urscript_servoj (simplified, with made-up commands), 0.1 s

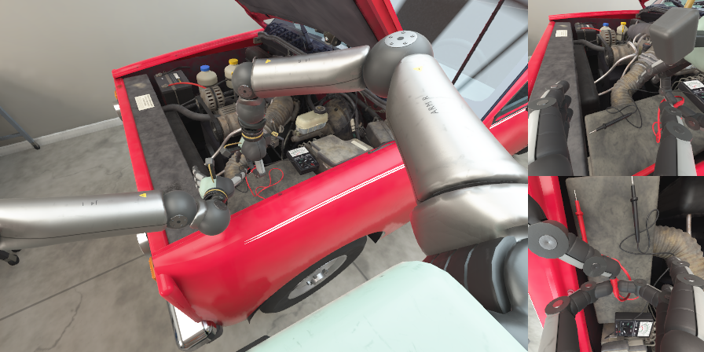R joints 103 32 -114 86 -73 12 139, 594 -216 1113, 0 1 -100, 100 7 0, 4, tips 0 -13 128, 23 79 145, 0 9 130, -23 78 145. L joints 85 11 -114 105 -18 -71 -143, 608 -109 1137, 87 -29 -40, -31 -95 1, 126, tips 0 76 145, 23 -74 147, 0 -74 147, -23 -74 147. Torso joints 922. Base. Head -25 48. Camera 128 -35 1647, 60 -28 -74, -42 -91 0
right: servoj([1.8013, 0.5547, -1.9955, 1.4963, -1.2740, 0.2139, 2.4328])
right: rq_move(247)
right: set_thumb([0.000, -0.013, 0.128])
right: set_index([0.023, 0.079, 0.145])
right: set_middle([0.000, 0.009, 0.130])
right: set_ring([-0.023, 0.078, 0.145])
left: servoj([1.4855, 0.2004, -1.9868, 1.8373, -0.3199, -1.2305, -2.4994])
left: rq_move(0)
left: set_thumb([0.000, 0.076, 0.145])
left: set_index([0.023, -0.074, 0.147])
left: set_middle([0.000, -0.074, 0.147])
left: set_ring([-0.023, -0.074, 0.147])
set_torso([0.922])
set_base([0.000, 0.000, 0.0000])
set_head([-0.4368, 0.8361])

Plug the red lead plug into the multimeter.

right: rq_move(255)
right: set_thumb([0.000, -0.010, 0.127])
right: set_index([0.023, 0.078, 0.145])
right: set_middle([0.000, 0.002, 0.128])
left: servoj([1.4747, 0.1775, -1.9860, 1.8150, -0.3205, -1.2336, -2.4974])
set_base([0.000, 0.000, -0.0004])
